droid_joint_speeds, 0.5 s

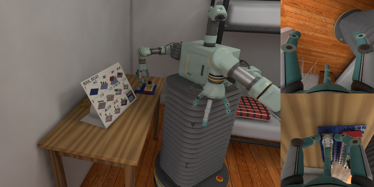R joints 107 134 -110 119 111 -109 -82, 84 -590 54, -1 0 -100, -24 97 0, 43, tips 0 -29 146, 26 14 147, -25 15 146. L joints 87 63 -56 139 -124 144 -67, 300 285 258, 0 0 -100, 0 -100 0, 142, tips 0 82 147, 71 -41 147, -71 -41 147. Torso joints 253. Base. Camera 943 751 714, -48 -76 -44, -85 53 2

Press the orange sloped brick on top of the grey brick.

[-0.05, -0.01, 0.06, 0.01, 0.05, -0.01, 0.01, 0.68, 0.000, -0.006, 0.001, 0.004, 0.003, 0.000, -0.004, 0.002, 0.000, 0.00, 0.00, 0.00, 0.00, 0.00, 0.00, 0.00, 0.00, 0.000, 0.000, 0.000, 0.000, 0.000, 0.000, 0.000, 0.000, 0.000, 0.000, 0.000, 0.000, 0.000]
